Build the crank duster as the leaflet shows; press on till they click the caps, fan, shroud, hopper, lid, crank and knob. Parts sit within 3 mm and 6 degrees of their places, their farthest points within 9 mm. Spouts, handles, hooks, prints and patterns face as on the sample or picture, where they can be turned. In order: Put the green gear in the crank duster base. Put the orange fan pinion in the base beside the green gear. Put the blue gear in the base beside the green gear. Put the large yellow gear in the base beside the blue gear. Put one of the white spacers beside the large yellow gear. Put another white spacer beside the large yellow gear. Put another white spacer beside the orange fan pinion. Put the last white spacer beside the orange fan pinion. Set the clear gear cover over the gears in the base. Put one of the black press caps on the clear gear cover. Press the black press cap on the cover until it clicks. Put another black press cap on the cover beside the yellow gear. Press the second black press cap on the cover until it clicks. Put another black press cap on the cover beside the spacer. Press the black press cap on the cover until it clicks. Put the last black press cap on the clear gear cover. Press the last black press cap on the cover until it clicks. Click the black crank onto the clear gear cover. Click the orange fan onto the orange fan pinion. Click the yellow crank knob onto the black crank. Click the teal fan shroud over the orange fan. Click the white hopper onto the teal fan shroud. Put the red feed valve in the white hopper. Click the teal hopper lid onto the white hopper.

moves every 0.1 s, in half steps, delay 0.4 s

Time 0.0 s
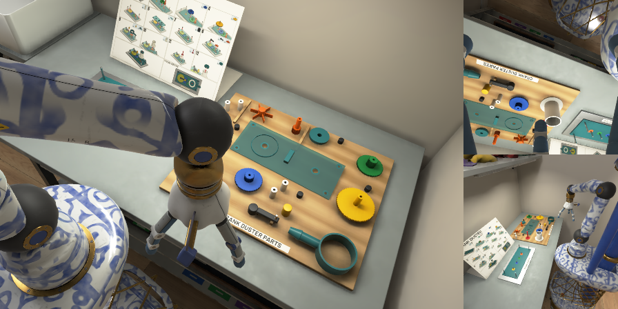C552 R495638314500600501420500560142t500418647i571541647m429541647e416556303

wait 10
R500496500
R500484500e500484500
R500470500e500466500
R500458500e500458500
R500448500e499458499
R500448500e499458499
R500456500e500460500
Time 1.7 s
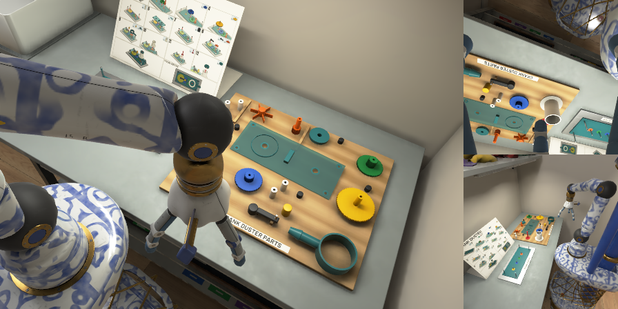C552 R495636314501600501420500560142t500418647i571541647m429541647e416555302

R500458500e500460500
R500462500e500460500
R500462500e501460501
R500460500e500460500
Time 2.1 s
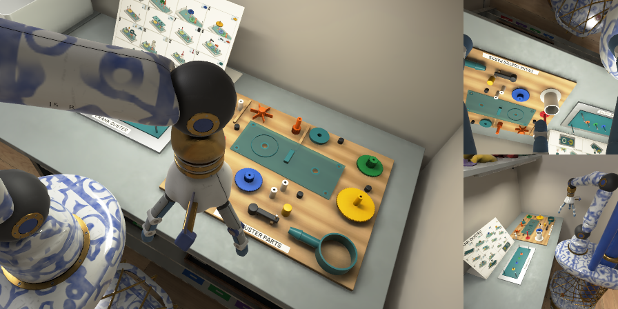C552 R495625314500600500420500560142t500418647i571541647m429541647e416546302

R500460500e500460500
R500464500e501460501
R500476500e504462504
Re503478503
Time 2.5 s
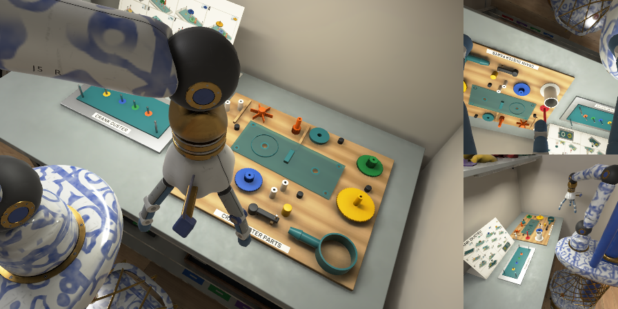C552 R495616314500600501420500560142t500418647i571541647m429541647e416537302

R500498500
hold
hold
hold
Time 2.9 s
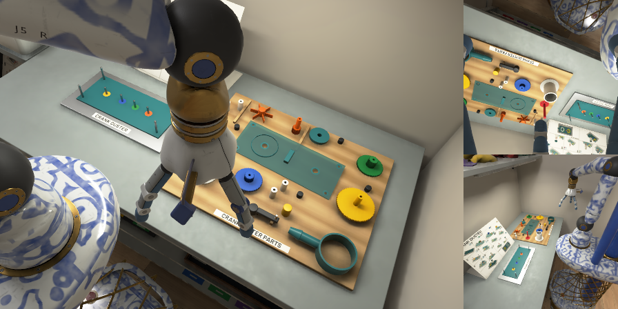C552 R495609314500600501420500560142t500418647i571541647m429541647e416528303

B501497501
B505489504
B510477508
B514465512
B518456516
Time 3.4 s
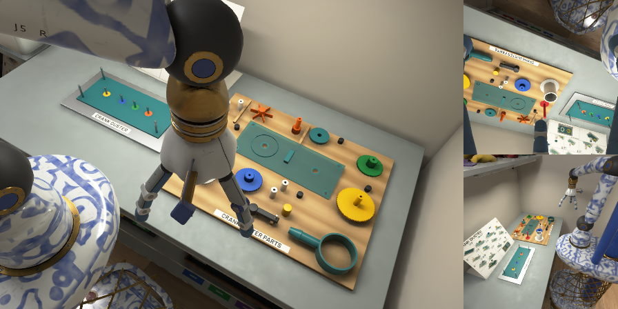C552 R495610314500600501420500560142t500418647i571541647m429541647e416527303

B522450518
B524445520
B524443521
B523445520
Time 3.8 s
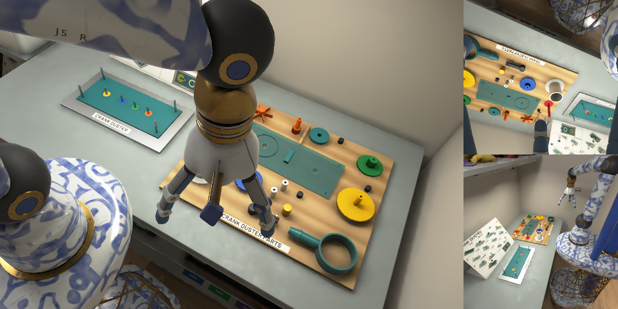C552 R504609314501600500419500558142t500418647i571541647m429541647e426527300

B522449518
B519456516
B515464513
B511474509
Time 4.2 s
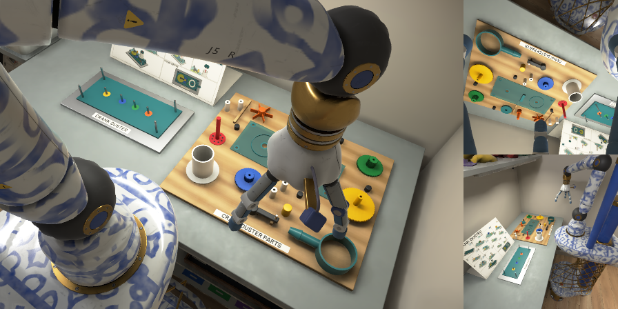C552 R529610313500600501415500553142t500418647i571541647m429541647e451527295

B505487505
hold
hold
hold
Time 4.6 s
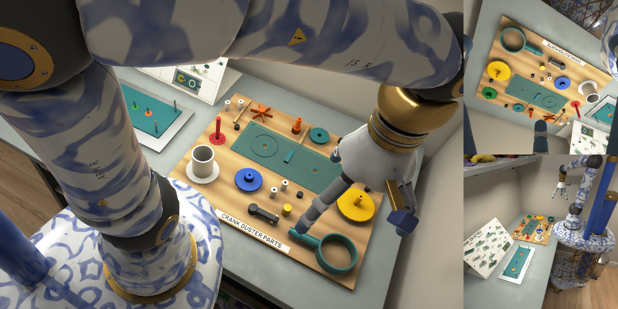C552 R550610314500600501413500549142t500418647i571541647m429541647e473527292

hold
hold
hold
R507490510t500505500i495497500m505497500
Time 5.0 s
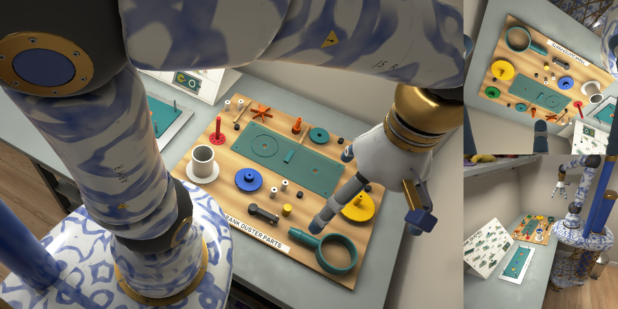C552 R552609315500600501412500548142t500418647i571541647m429541647e476527292

R518486524500502500500t500511500i491495500m509495500
R531508543500504500500t500511500i490494500m510494500
R542532560500508500500t500509499i491495499m509495499
R549548567500510500500t500507500i491495500m509495500
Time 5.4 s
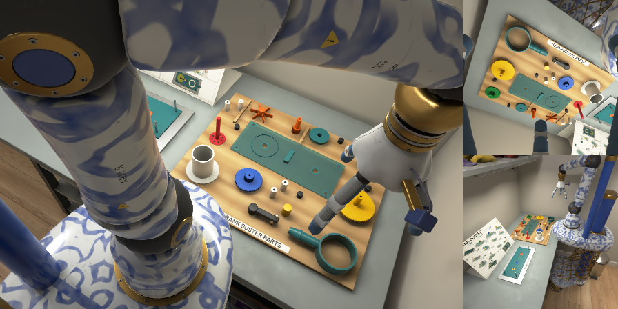C552 R553609315500600501412500548142t500418647i571541647m429541647e476527292

R549556567501512499500t500505500i490494500m510495500
R550558568501514499500t500506500i490494500m510494500
R552558570500514497500t500507500i490494500m510494500
R552558570500514497500t500508500i490494500m510494500
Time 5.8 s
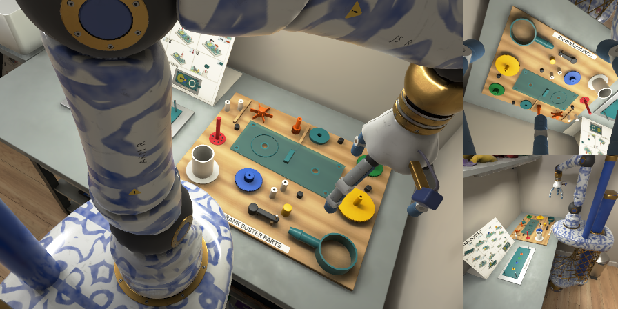C552 R559611324500600500414500551122t500431647i559534647m441534647e483526302

R550558568501514499500t500508500i490494500m510494500
R550560568501516499500t500508500i490494500m510494500
R550558568501516499500t500508500i490494500m510494500
R550558568501514499500t500509500i491495500m509495500
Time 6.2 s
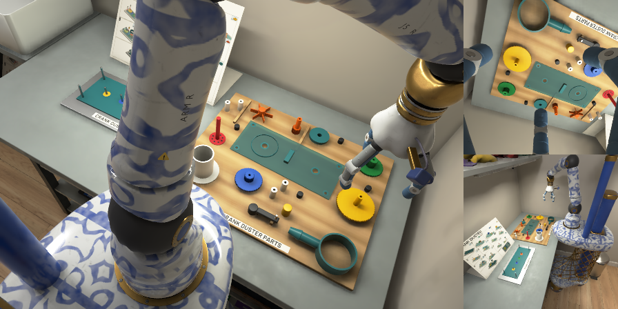C552 R570624339500600500419500559098t500439647i548527647m452528647e496530324

R552558570501516499500t500510500i495497500m505497500
R552558570501516499500t500512500i497498500m503498500e546562558
R552558570501514499500t500505500
R552558570501514496500t500510498i485492495m515491495
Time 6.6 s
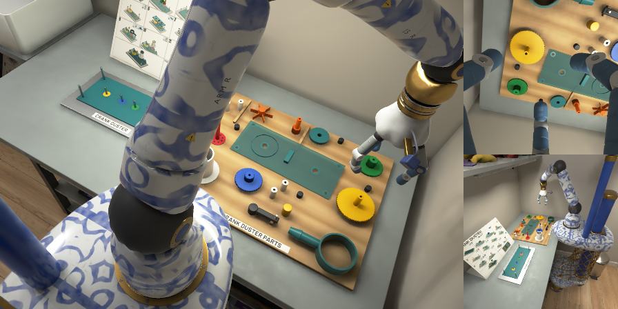C552 R580637354499600499426500568073t500449647i536521647m464521647e509539340

R552558570501514496500t500502500i499500500m501500500
R550558568501512499500t500506499i495497499m505497499
R550560568501512499500t500501501i507504502m493504502
R549562564501510499500
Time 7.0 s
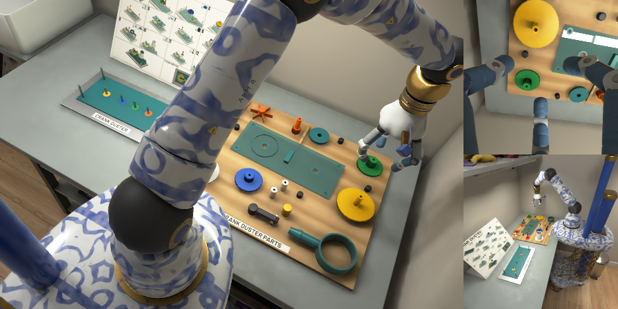C552 R591650370499600499434500575057t500461647i531517647m469518647e520553353

R543566558503508497500
R529558538i502501500m498501500
R517544520
R507524507
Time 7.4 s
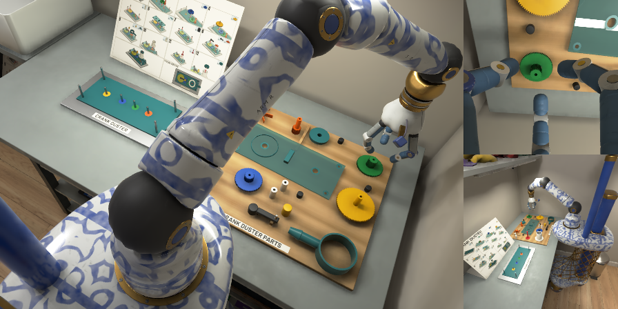C552 R602663385499600499442501581045t500466646i525515646m475515646e531572361

hold
R500500500
R500498500500500500500
hold
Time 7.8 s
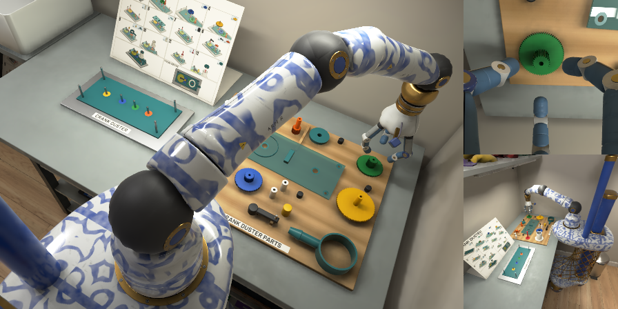C552 R609676394500600499445500584052t500466647i530517647m470517647e538588363

hold
R500514500500502500500t500503500i498499500m502499500
R499528501503502500500t500505500i496498500m504498500
R499536501t500505500e501520507
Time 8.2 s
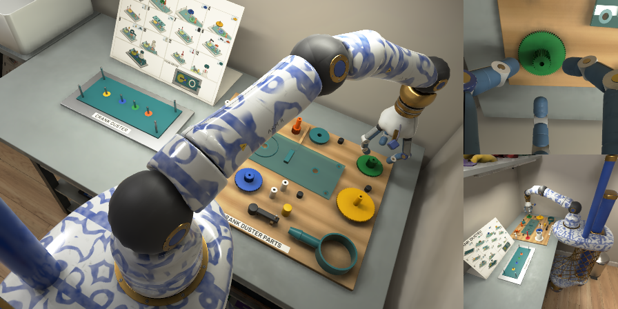C552 R609677395500600500445500584052t500466647i530517646m470517646e538589363

R499538499t500505500i496498500m504498500
R499536501t500505500i496498500m504498500
R500528500t500505500i496498500m504498500
R500518500t500505500i496498500m504498500
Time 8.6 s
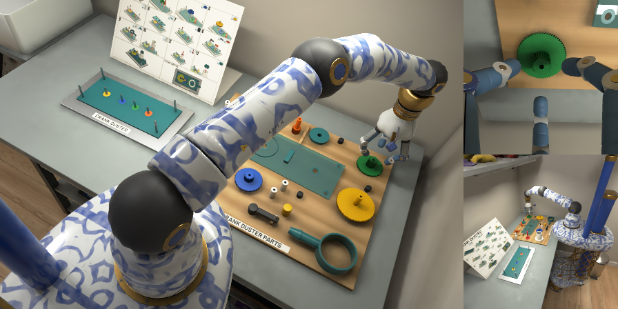C552 R609680395500600501446499584048t500469647i528516646m472516646e539591363

R500510500t500505500i496497500m504498500
Rt500505500i496497500m504497500
Rt500505500i496497500m504497500
Rt500505500i496498500m504497500
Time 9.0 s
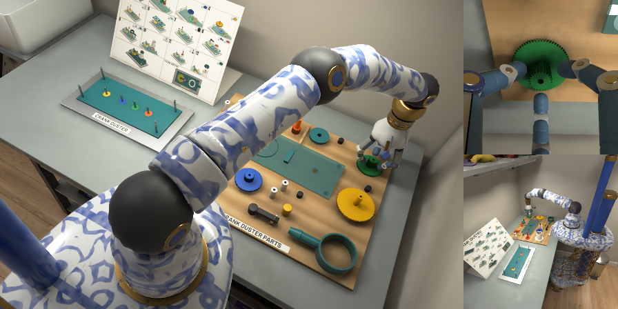C552 R609688395500600501446499584037t500475647i524514646m476514646e539595364

Rt500505500i496498500m504498500
Rt500505500i496498500m504498500
Rt500500499i500499500m504498500
Rt500502499i499499499m501500499
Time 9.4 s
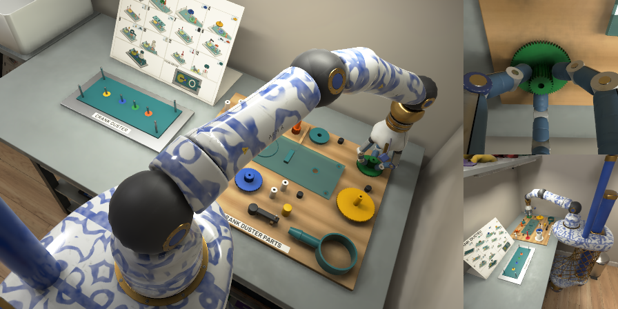C552 R609689395500600501446499584026t500481647i519511646m481511647e540596364

R500498500t500505498i494496498m504497498
R497482500t500506498i493497497
R491462503i495497498
R476440507
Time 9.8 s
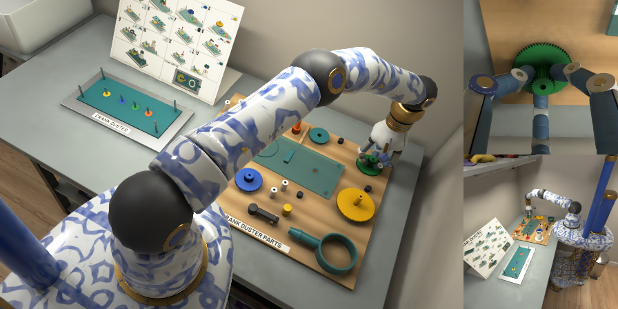C552 R609689395500600501446499584019t500485647i517510647m484509647e540596364

R456428512m505498498
R433430518
R418444522i496496498
R406458525i495496497m506497497e425434521
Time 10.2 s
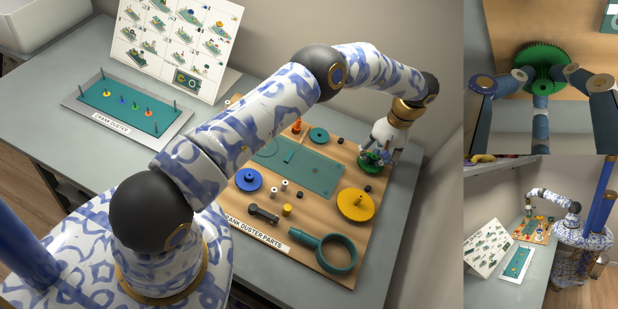C552 R608685395500600501446499584018t500485647i516510647m484509647e538593364

R401468527t500505498e423444519
R398478527e426450513
R398486527
R398490527
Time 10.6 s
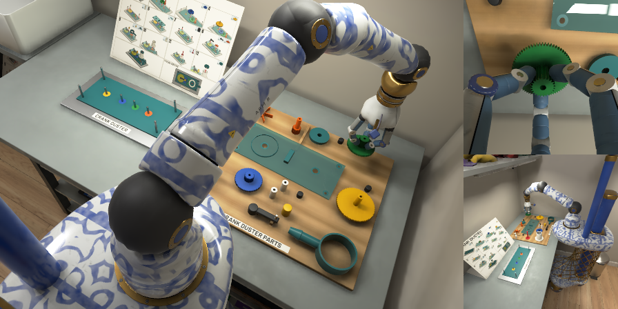C552 R594671399500600502446499584018t500485647i516510647m484509647e527575367

R396492529
R399494529
R399494529t500504498i495497498m504497498e433478504
R398496527i496497498m504498498
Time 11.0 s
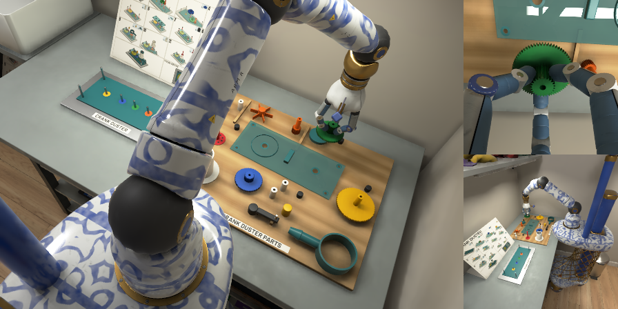C552 R572666404501600501446499584018t500486647i516510646m485509646e510563369

R398496527
R399494529
R399494529
R396496529e439492495
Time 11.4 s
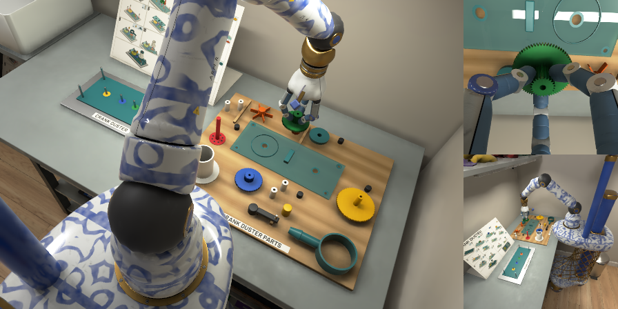C552 R549665410500600501446499584018t500486647i516510646m485509646e495556370

R399494529e439496495
R399494529
R401494527
R399496529
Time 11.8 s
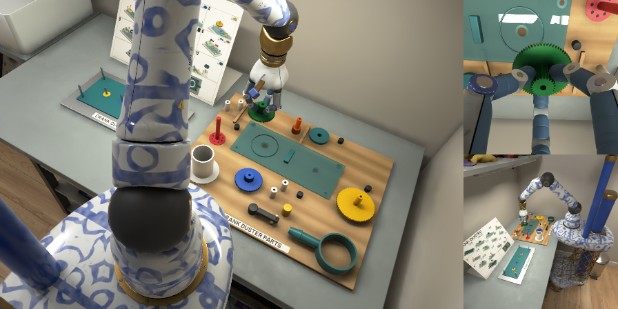C552 R526664416500600501446499584018t500486647i516510646m485509646e482552368

R398496530
R399496529e448508495
R401494527e446512497
R399494529
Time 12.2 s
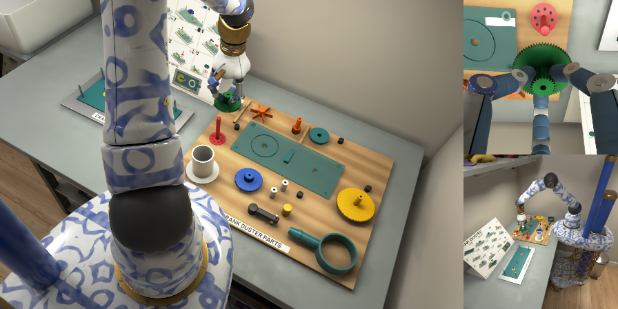C552 R504662422500600501446500584018t500486647i516510646m485509646e469551366

R399496529
R399498529
R399500529
R401508527
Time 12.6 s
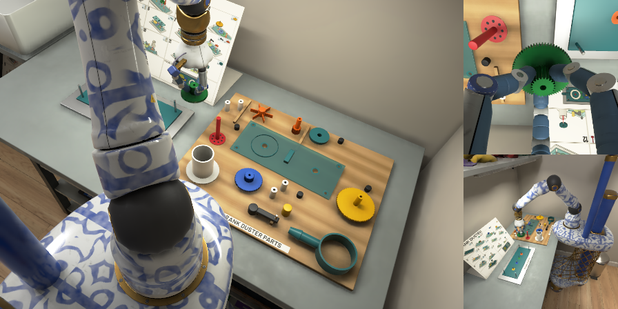C552 R481661428500600500446500584018t500486647i516510646m485509646e457553365

R405520526e455538508
R419542523
R436558518
R467558510i494496498m505496498
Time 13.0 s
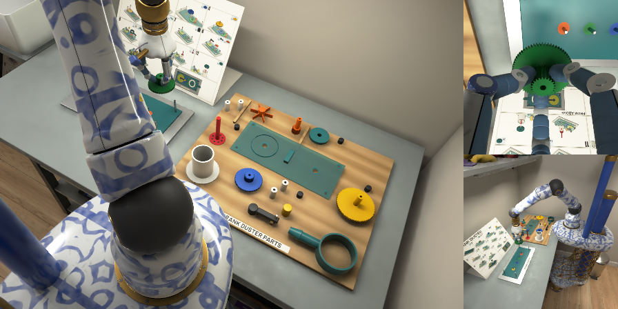C552 R458661435500600500446500584018t500486647i516510646m485509646e448557365

R489550503
R500528500
Ri495497498m505497498
R501500499501500499500t500504499i496497498m504498498
